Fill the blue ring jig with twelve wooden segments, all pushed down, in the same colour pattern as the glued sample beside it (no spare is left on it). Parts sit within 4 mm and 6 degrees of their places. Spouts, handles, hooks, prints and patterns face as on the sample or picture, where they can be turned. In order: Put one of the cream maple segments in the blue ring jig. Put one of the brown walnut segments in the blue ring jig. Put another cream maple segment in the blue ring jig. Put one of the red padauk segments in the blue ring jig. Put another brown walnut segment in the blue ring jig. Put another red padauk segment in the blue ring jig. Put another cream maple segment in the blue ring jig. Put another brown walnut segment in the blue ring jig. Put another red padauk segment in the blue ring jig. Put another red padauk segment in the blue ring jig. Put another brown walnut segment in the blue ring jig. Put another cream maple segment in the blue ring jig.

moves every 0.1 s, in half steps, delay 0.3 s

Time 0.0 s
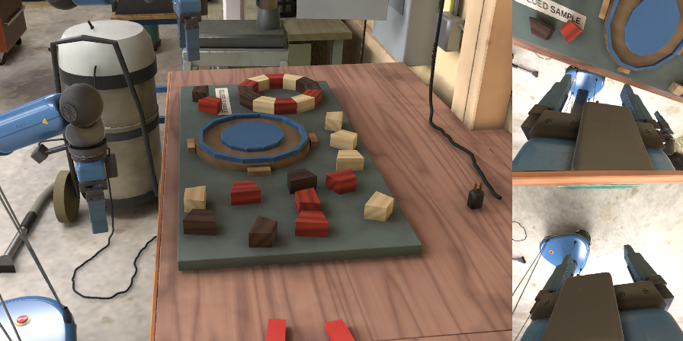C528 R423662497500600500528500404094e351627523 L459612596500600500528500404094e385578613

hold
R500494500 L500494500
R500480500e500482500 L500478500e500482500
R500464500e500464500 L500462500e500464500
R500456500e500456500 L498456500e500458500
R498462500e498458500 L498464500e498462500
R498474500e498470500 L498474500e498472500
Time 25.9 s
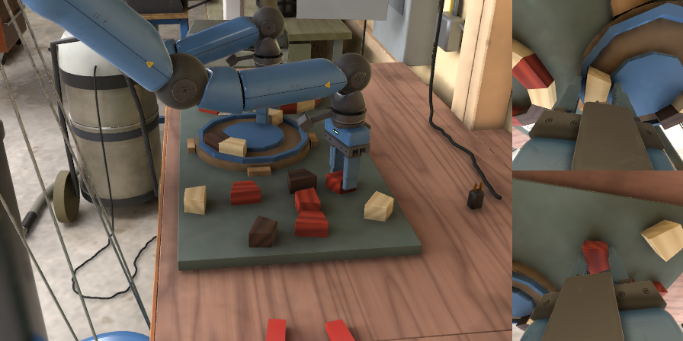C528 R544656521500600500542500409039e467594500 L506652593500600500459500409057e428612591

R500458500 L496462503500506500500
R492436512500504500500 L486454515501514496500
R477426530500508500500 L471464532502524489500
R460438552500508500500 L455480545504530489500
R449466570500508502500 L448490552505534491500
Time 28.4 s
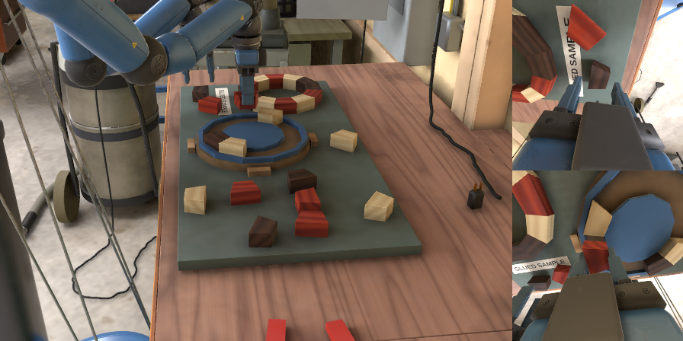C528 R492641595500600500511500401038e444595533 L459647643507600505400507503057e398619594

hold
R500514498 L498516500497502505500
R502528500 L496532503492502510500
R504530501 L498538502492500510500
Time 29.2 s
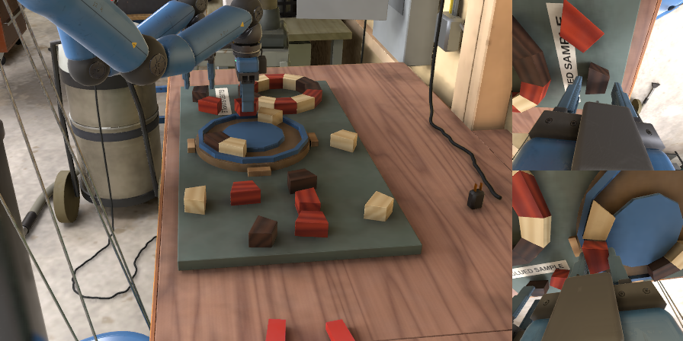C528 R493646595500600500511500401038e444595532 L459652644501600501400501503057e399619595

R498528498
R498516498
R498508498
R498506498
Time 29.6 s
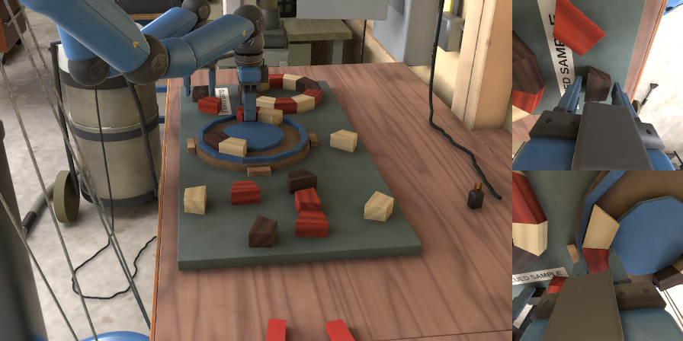C528 R494652595500600500511500401038e444594532 L459657644500600500400500504057e399619595

L502500502
hold
hold
R498506498500500500519 L500500500500500500460
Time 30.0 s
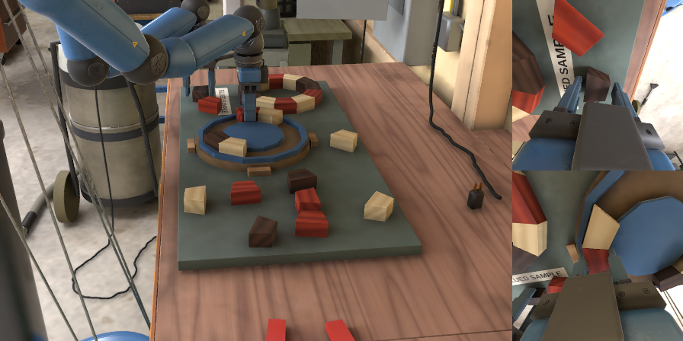C528 R494652595500600500511500401038e444595532 L459657644500600500400500504057e399619595

L500500500500500500460
L500500500500500500460
hold
L500500500500500500460
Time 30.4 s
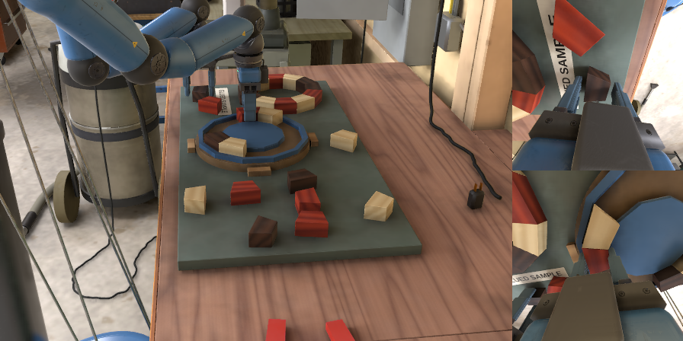C528 R494652595500600500511500401038e444594532 L459657644500600500400500504057e399619595

L500500500500500500461
R500494500 L500496500
R499472496 L500474500504500497500
R499450484 L502450498507498493500
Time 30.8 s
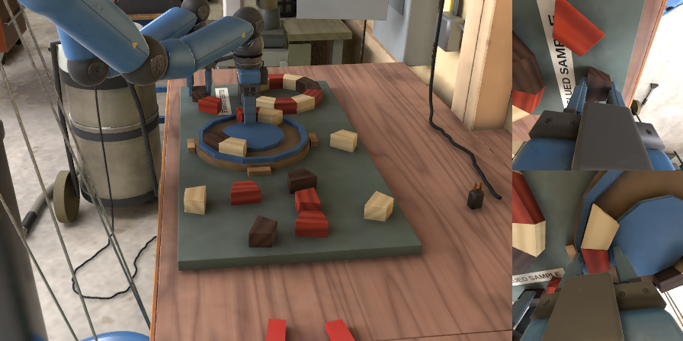C528 R494653595500600500511500401057e444595532 L459657644500600500400500504038e399619595

R499454449502498498500 L510434488509490484500
R497472415 L522432476511484480500
R498488397500498498500 L539450455507482484500
R499496392 L558472437500480490500
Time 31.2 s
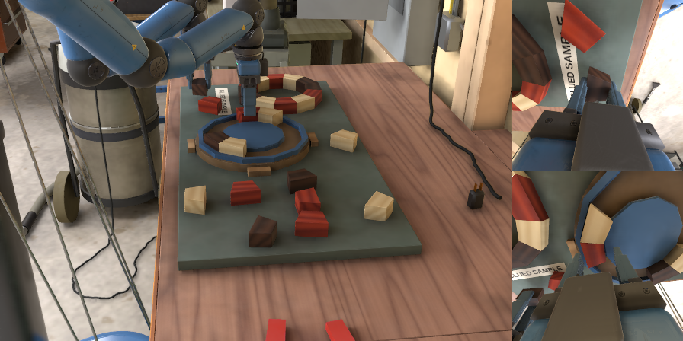C528 R494645592501600500511500401057e444596531 L460649644504600504400504502038e399619595

R501502394500498498500 L567488431495480493500
R502504396 L569498431491480495500
R500502396501500496500 L569502431489480498500
R498500397503498493500 L569500431491480497500
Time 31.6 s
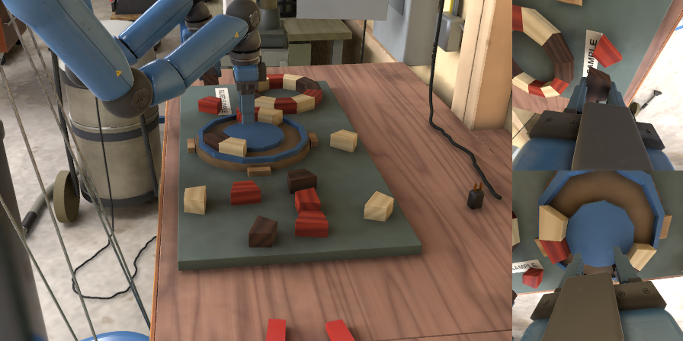C528 R493643570502600501513501401057e439606517 L469640632514599509402515488038e398619593

R498500395503498493500 L567498429492480499500
R498500395501498494500 L564498428492480499500
R500502394499498494500 L567500429492478501500
R500502398499498496500 L567500431492478503500
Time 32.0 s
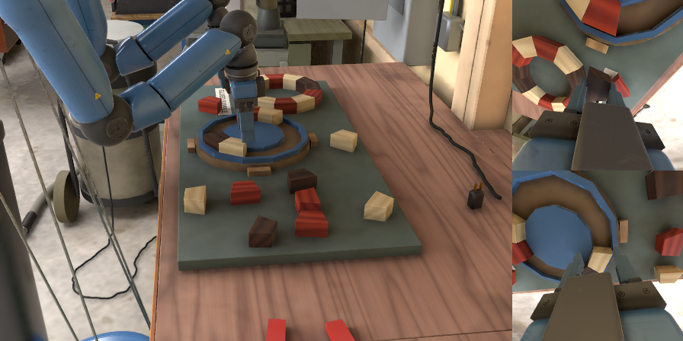C528 R493643548506600504514503401057e431613503 L485640617515599505405515472038e406618595

R501506402 L567500433493480505500
R500510411498500500500 L565500434493480507500
R500514431496500503500 L561500434495480509500
R499514451495500505500 L556500439496482511500
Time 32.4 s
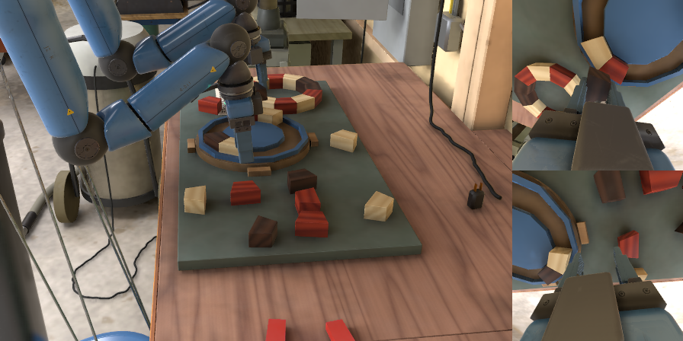C528 R493643525510599505516503401057e422617492 L499640602512599502411511456038e418615594

R499510474 L545502453498486511500
R500506488 L531502468499492508500
L515502483499496506500
R498500500 L507502493
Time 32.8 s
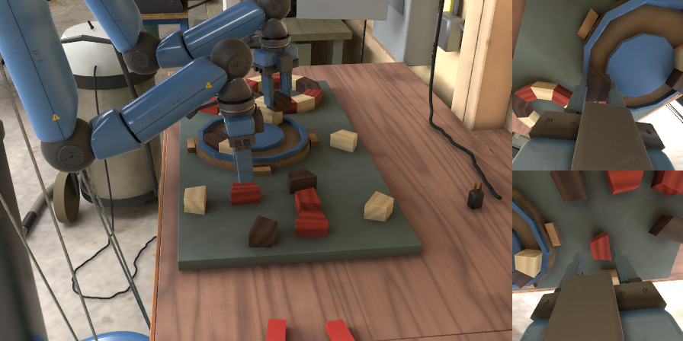C528 R493646510507600502516501401057e418618487 L514640587503600500418502443038e436608589

L502502498500498500500
L500504500
hold
hold
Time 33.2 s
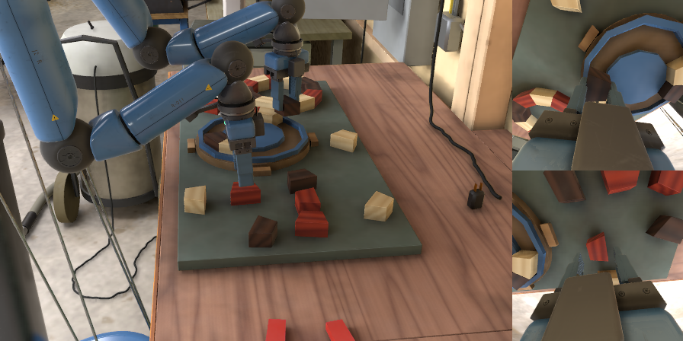C528 R493647510507600502516501401057e418618487 L516641584500600500420500441038e440606588

hold
hold
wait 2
L498500502
hold
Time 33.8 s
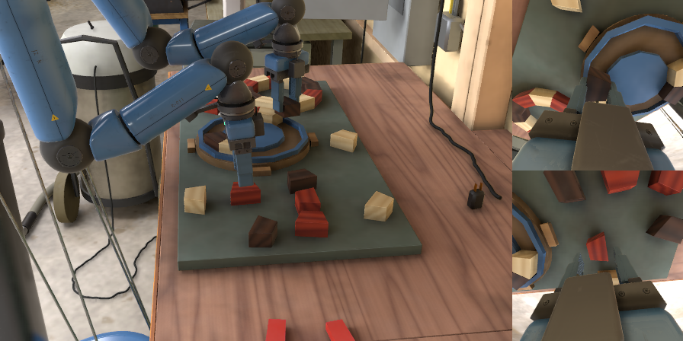C528 R493647510507600502516501401057e418618487 L516642584500600500420500440038e440606588

hold
hold
R500516500497498509500 L498510500
R500532502496498513500 L494524503
R500538502498500511500 L495528507
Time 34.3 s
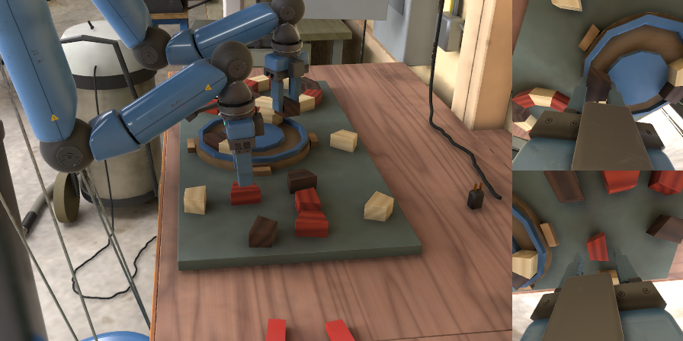C528 R493647510507600502516501401057e418618487 L516642585500600500420500440038e440606588

R500536500 L495526507
R500526500 L497528505
R498516500 L498528500
L498530500
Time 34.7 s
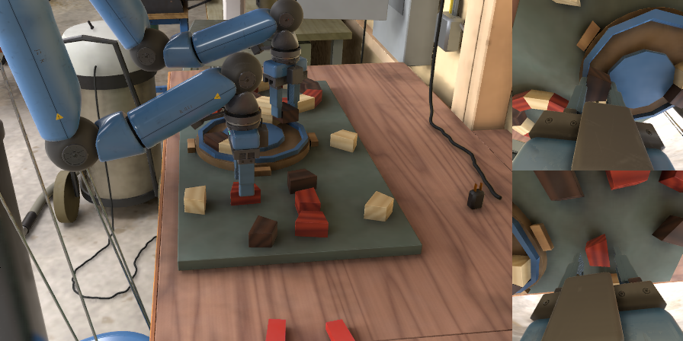C528 R493654510500600500516500401057e420618488 L515647586500600500420500440038e438608589

L498528500
L498514500
L498504500
L498502500
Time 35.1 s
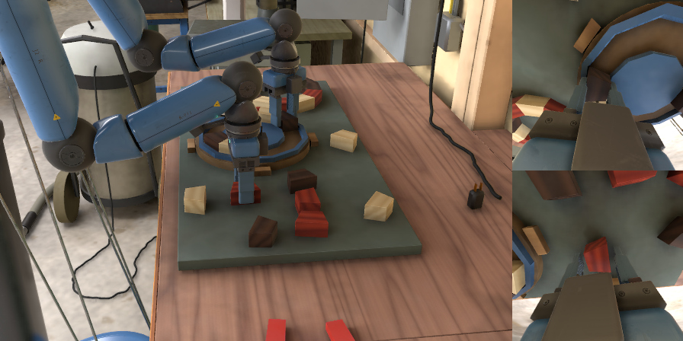C528 R493656510500600500516500401057e419618488 L515652586500600500420500440038e437608589

hold
hold
hold
R500500500500500500460 L498502500500500500519
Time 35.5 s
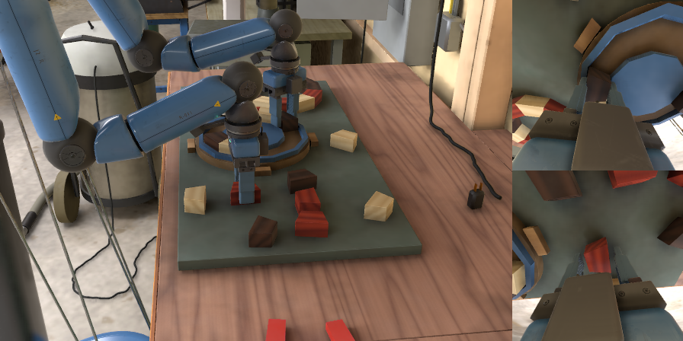C528 R493657510500600500516500401057e419618487 L515652586500600500420500440038e436608589

R500500500498500500460
R500500500498500500460
hold
hold
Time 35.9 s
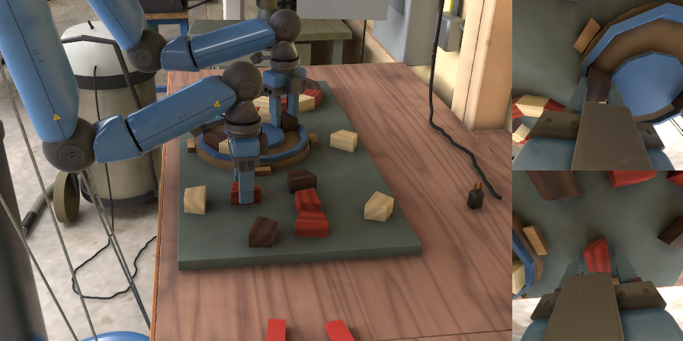C528 R493657510500600500516500401057e419618488 L515652586500600500420500441038e436608589

R500500500502500500460 L500498500
R500500500502500500490
R500500500500500500490
R500486500500500498490 L504484499
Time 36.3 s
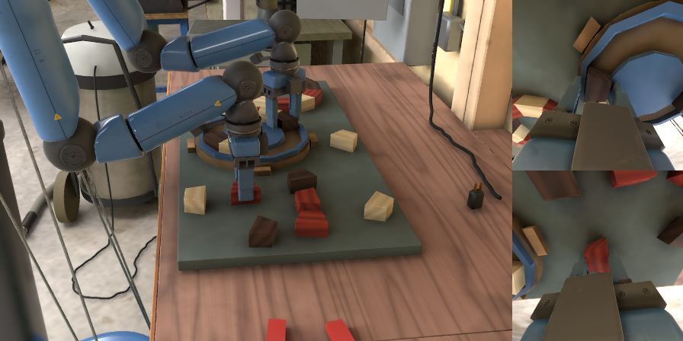C528 R493657510500600500516500401038e419618488 L515652586500600500420500440057e436608589

R500462500501500496500 L508460497500496498500
R500440510504500489500 L528452487497490496500
R503428526507502481500 L560464471495484497500
R508438547509504482500 L585480463495478497500
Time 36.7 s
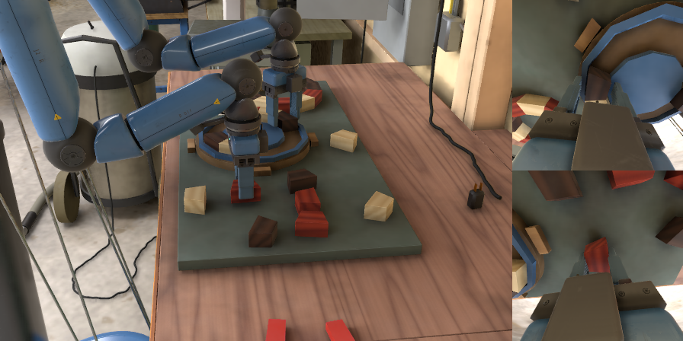C528 R493654510501600500516500401038e419618488 L515650586500600500420500440057e437608589

R515464571506504491500 L594492459495476495500
R517486586504502499500 L594502459495478493500
R518496592503502506500 L591508462495478495500
R516500591501502508500 L574510469495480495500
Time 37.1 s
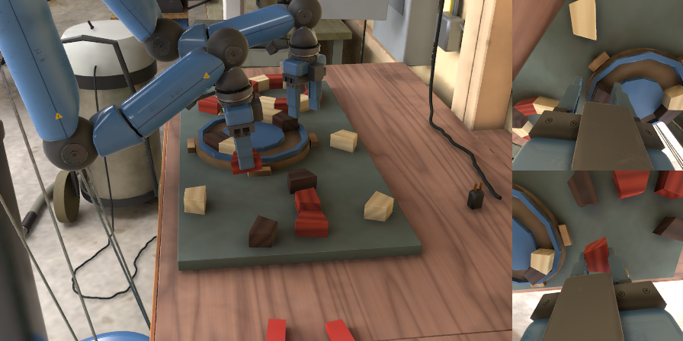C528 R494641518513599505515503401038e419618488 L529643579503600497429500430057e447601587

R515500585499502506500 L553512476497486494500
R511502571499502506500 L532512484497492496500
R507502552499502506500 L515508491
R504502532499502504500 L506504497500498498500
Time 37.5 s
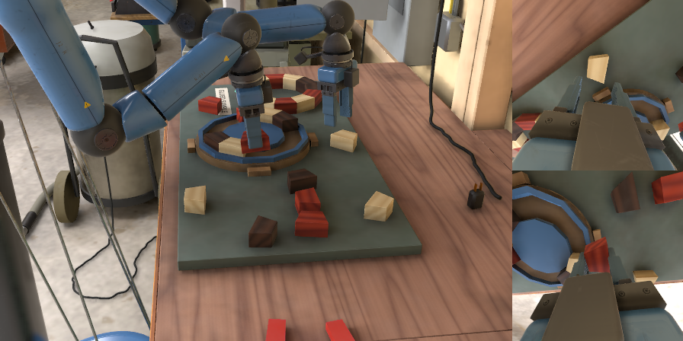C528 R499640538509599505513504401038e429615496 L547645571507600495440500420057e462587583

R501500518498500502500
R501502506498500502500
R500504500
R500504500
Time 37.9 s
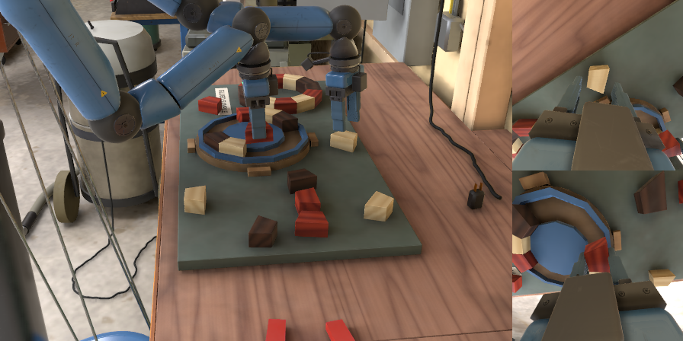C528 R500641548505600504511503401038e435612503 L551647570508599494443500418057e466582582

R500502500
hold
hold
R498514498495500505500 L498514502
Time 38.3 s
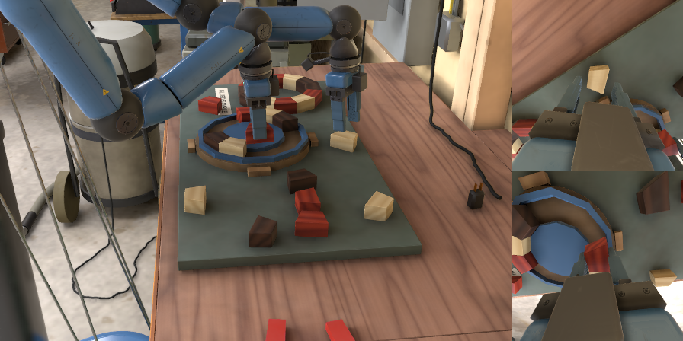C528 R500642549504600503511503401038e436611504 L551647570509599494443500418057e466582582

R496528499494500509500 L498530502
R494530501495500507500 L498538500
R492526501 L500536500
R494526499 L500526500
R498528498 L500514500
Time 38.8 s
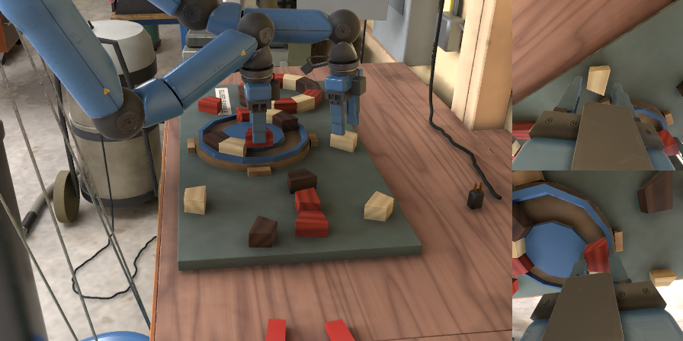C528 R500645548501600501511500401038e437611505 L550650570509599494443500418057e467582582

R498530500 L498506500
R498528500
R498514500 L500500500
R500506498
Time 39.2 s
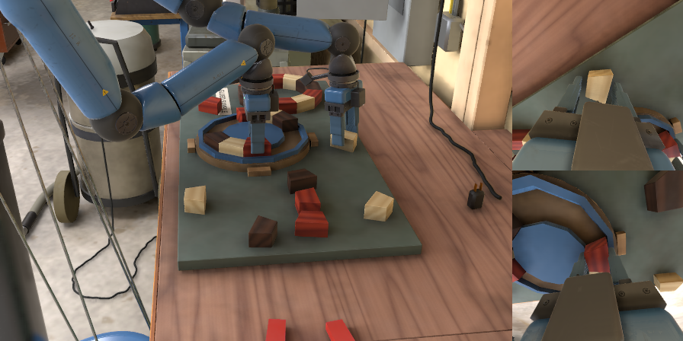C528 R499651549500600500511500401038e435612504 L551656570509599494443500418057e468580582

R498504498
hold
hold
hold
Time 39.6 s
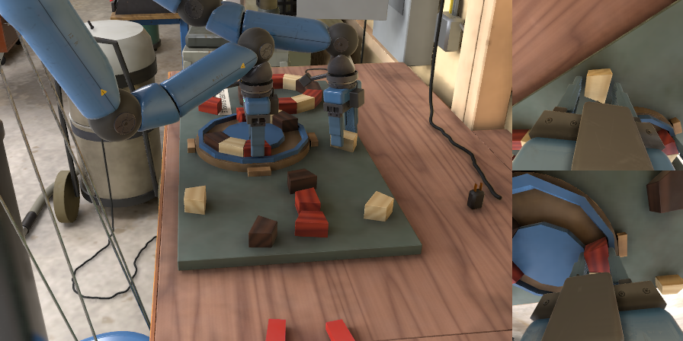C528 R499652549500600500511500401038e435612504 L550656570509599494443500418057e468580582

hold
R498504500500500500519 L500500500500500500460
L500500500500500500460
L500500500500500500460
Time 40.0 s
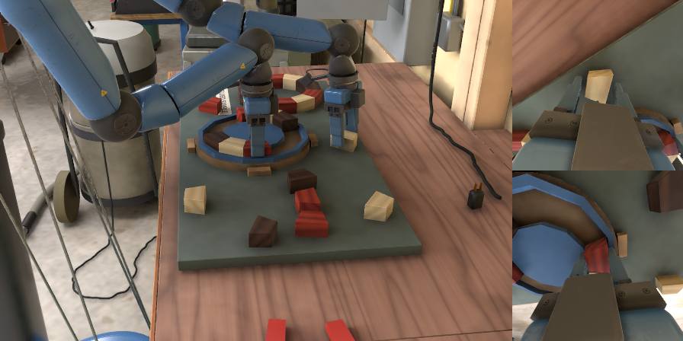C528 R499652549500600500511500401038e435612504 L550656570509599494443500418057e468580582

hold
L500498500500500500460
L500500500500500500461
R500496500 L500496500500498500500
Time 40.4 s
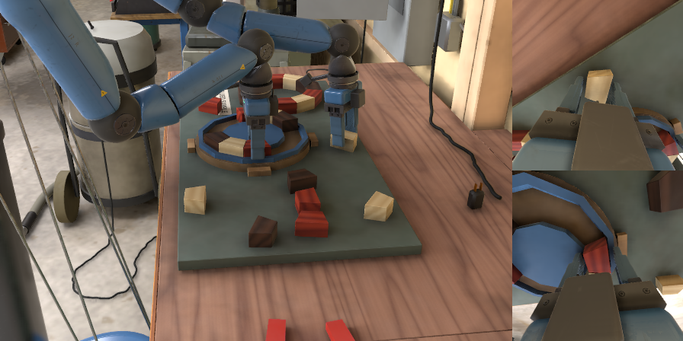C528 R499652548500600500511500401057e435612504 L550656570509599494443500418045e468580582

R501474496500496500500 L498474500500496500500
R502452489502490500500 L498452500500492500500
R500454467503480493500 L493444497500480502500
R500470443504472489500 L487448494500468502500
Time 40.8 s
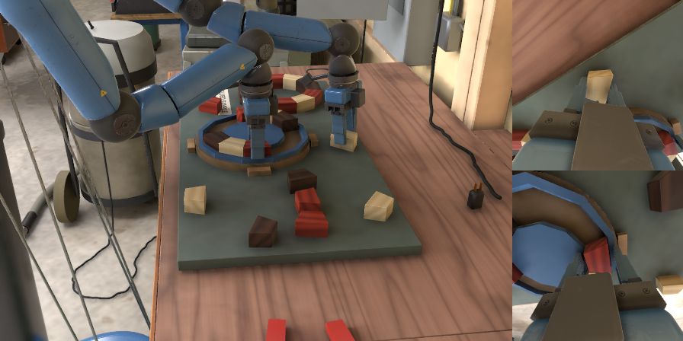C528 R499652548500600500512500401057e435612504 L550655570509599494444500417038e468580582

R501486427502466489500 L476458488500464502500
R504494418499464492500 L465468484500464502500
R504498418497464494500 L458478481500462502500
R504500418495466497500 L454490482500462502500
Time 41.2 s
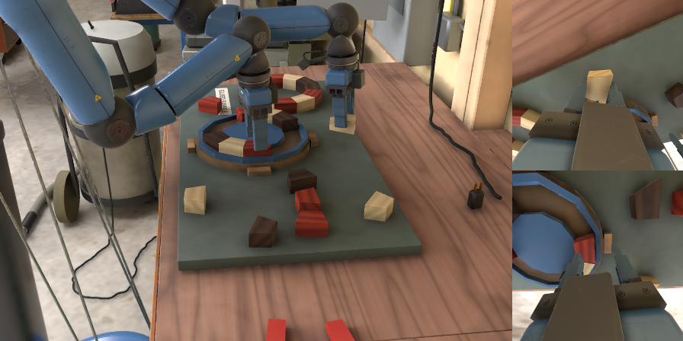C528 R500643538506600503532501405057e431614498 L548643569509600496462500407038e463586582

R504502420495466497500 L454496482500464502500
R504500420495464495500 L452500480500464502500
R504500418493464495500 L452500480500462500500
R504500418493464497500 L452500480500462500500
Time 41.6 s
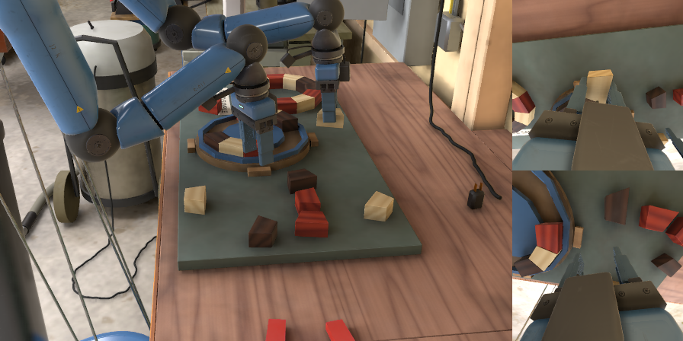C528 R501643519509600503556498417057e427616491 L538640565509600499490500400038e455594579

R504500420494464499500 L452500480500462500500
R504500420494464499500 L454500480500462500500
R504500420492464499500 L454500480502464500500
R504502420492464499500 L452502480502464500500
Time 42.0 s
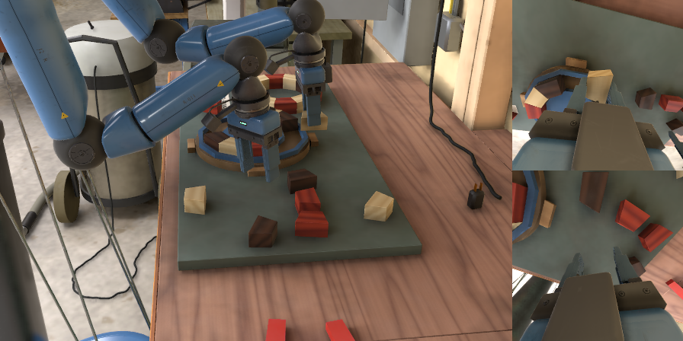C528 R501643504511599502574493433057e424617488 L529640561509600501516500401038e449599578

R503506424494466503500 L454502482500464500500
R502510431495470505500 L456502483500466500500
R503512449497476505500 L467502488500474498500
R502514467497484505500 L478502490500482500500
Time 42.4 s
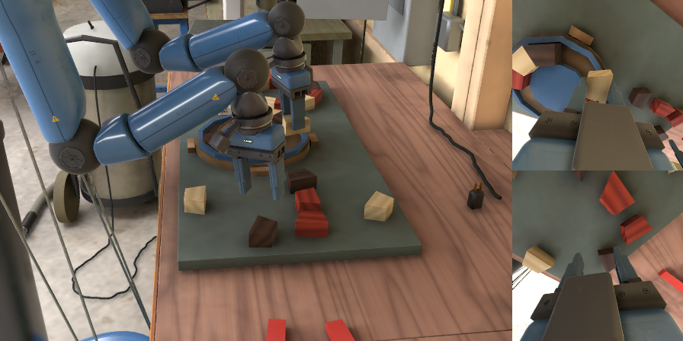C528 R502644486510599500589491456057e423617484 L518640557509600505543500410038e441604576

R501508482499490504500 L487500494500490500500
R501504492 L494502499500496500500
L498504500
R500500500 L500504500
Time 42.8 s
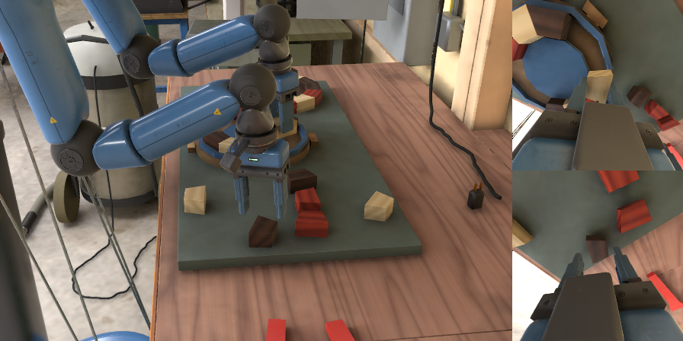C528 R503646475506600500596494472057e425617482 L512640554508599506559500419038e435607576

hold
hold
L500500498
hold
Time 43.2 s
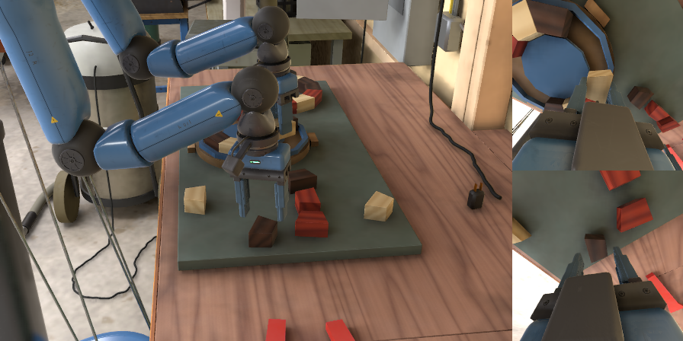C528 R503647475506600500596494472057e425617482 L511641554508599506559500419038e435608576

hold
hold
R500514500499500506500 L498512498
R500530500500500512500 L495526497
R500538502 L493530495
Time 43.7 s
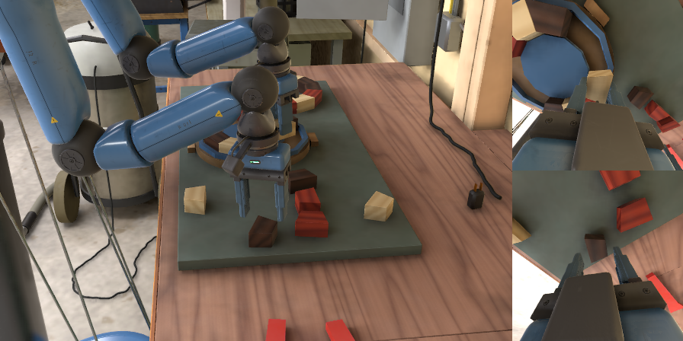C528 R503647475506600500596494472057e425617482 L511641554508599506559500419038e435608576

R500536500501500504500 L493526495
R500526500 L494526499
R500516500 L498528500
L500530500
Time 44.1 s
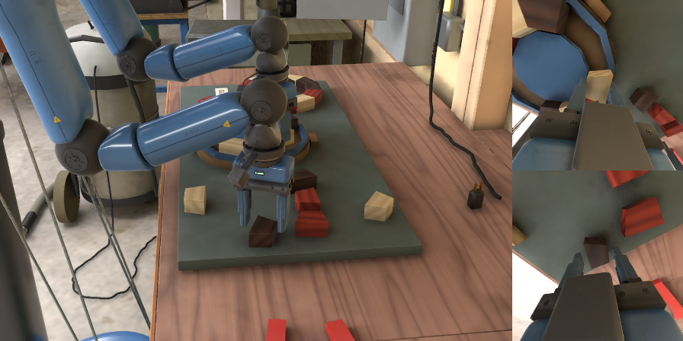C528 R503653475500600500596500472057e427617482 L510647553508599506559500419038e433609576

L500528500
R500500500 L500512500
L498506500
L498504500
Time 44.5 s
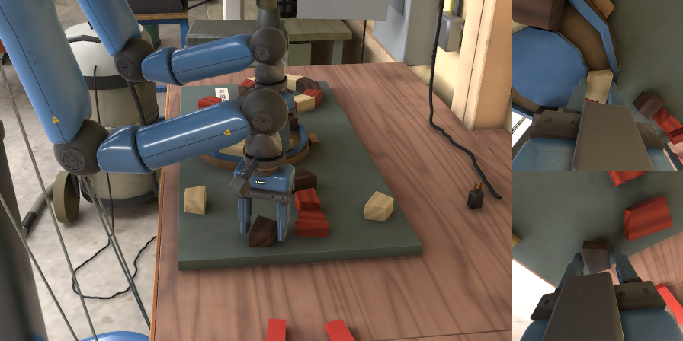C528 R503656475500600500596500472057e426617482 L510652553509599506559500419038e432609576

hold
hold
hold
R500498500500500500460 L498504500500498500519
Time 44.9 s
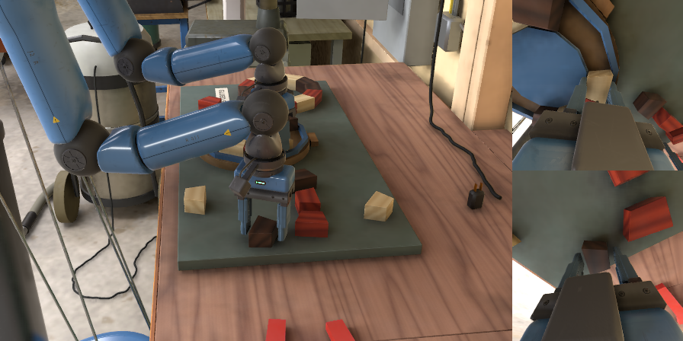C528 R503657475500600500596500472057e426617482 L510652553509599506559500419038e432609576

R500500500500500500460
R500500500500500500460
R500500500500500500460
R500500500500500500461
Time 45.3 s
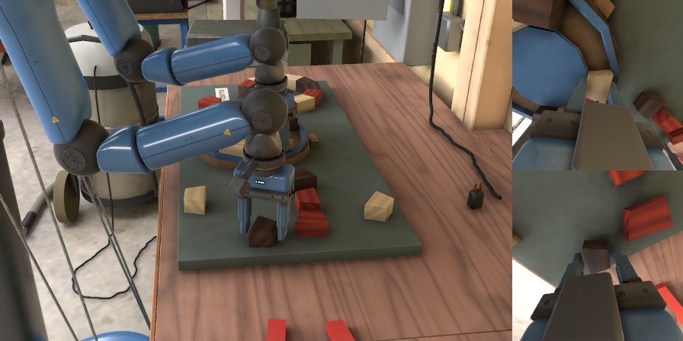C528 R503656475500600500596500472057e426617482 L510652553509599507560500420038e432609576

R500500500
R500494500 L500494500500502500500
R500472500499498496500 L499474504500504500500
R499448504501498492500 L494454511500508500500
R493432519501496484500 L480456536500520502500
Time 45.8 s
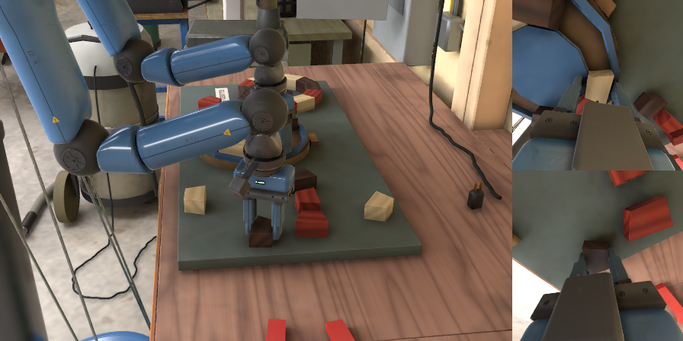C528 R503656475500600500596500472038e426617482 L510652553509599506560500420057e431610576

R485430539500492478500 L464472561502530502500
R477450567501490482500 L454486575502534502500
R471476588504488489500 L451496580502534502500
R468492597506488497500 L453500579502532502500
